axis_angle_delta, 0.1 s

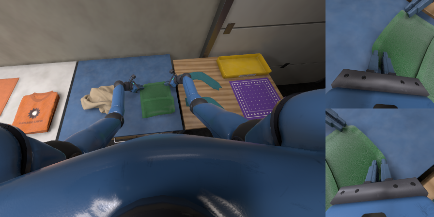R 669 -98 821, 36 62 -70, 87 -49 1, 13. L 648 119 822, 35 -61 -71, -87 -50 0, 14. Base. Head -6 67. Camera 86 -6 1635, 39 -4 -92, -11 -99 0

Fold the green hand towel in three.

right position: -0.3 0.3 -0.3; rotation: 0.05 0.99 -0.16 0.6; gripper: 0.6
left position: -0.3 -0.3 -0.2; rotation: 0.13 0.99 -0.04 0.1; gripper: 0.7
base: 0.0 0.0 0.0
